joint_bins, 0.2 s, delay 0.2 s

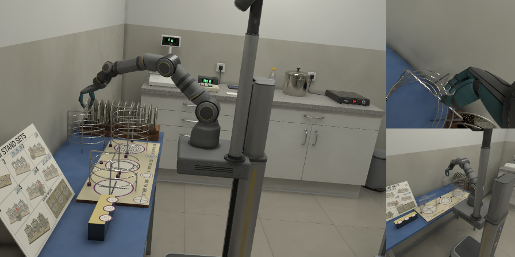R joints 10 41 -18 69 35 40 -38, 632 -174 1027, 0 -1 -100, 100 -6 0, 15, tips 13 26 105, 18 53 106, 4 53 105. Torso joints 583. Base. Camera 206 1657 1511, -5 -96 -29, -99 2 10

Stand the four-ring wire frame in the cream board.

130 131 131 131 130 122 125 30 128 131 128 128 125 128 128 125 128 128 128 128 128
